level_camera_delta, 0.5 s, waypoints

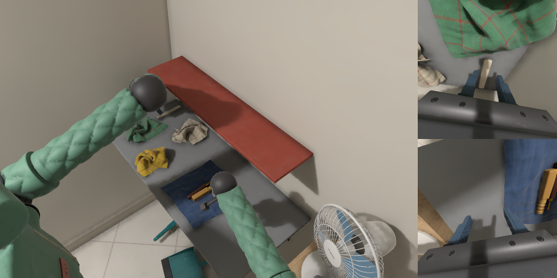R 78 1063 637, 14 98 11, -63 0 78, 70. L -266 1103 1265, 27 91 31, -63 -7 78, 39. Base. Camera 1164, 0 72 69, 100 0 0

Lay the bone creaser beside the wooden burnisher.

L516534513496498502498 B500500500
